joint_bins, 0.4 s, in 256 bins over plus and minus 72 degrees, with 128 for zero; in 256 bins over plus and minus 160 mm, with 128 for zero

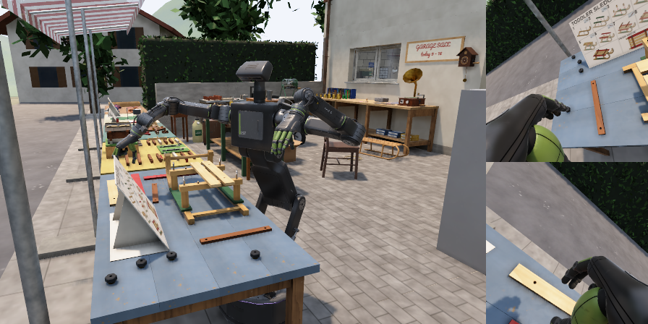R joints 107 54 -114 85 66 -62 68, 601 -381 181, 0 0 -100, 89 -46 1, 51, tips 15 14 125, 24 80 126, 6 80 126, -10 40 66, -21 39 59. L joints 18 83 17 122 86 -90 26, 383 384 311, 0 0 -100, -100 9 0, 96, tips 15 12 123, 21 -106 124, 4 -106 125, -13 -107 122, -28 -104 102. Torso joints 453. Base. Camera 1470 1064 592, -75 -61 -25, -63 78 0

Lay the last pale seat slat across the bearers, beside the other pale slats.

120 131 128 103 138 144 103 137 128 128 128 128 128 128 128 128 128 128 128 128 128 128 128 128 128 128 128 128 128 128 255 128 128 128 128 128 128 128 128 128 128 128 128 128 128 128 128 128 128 128
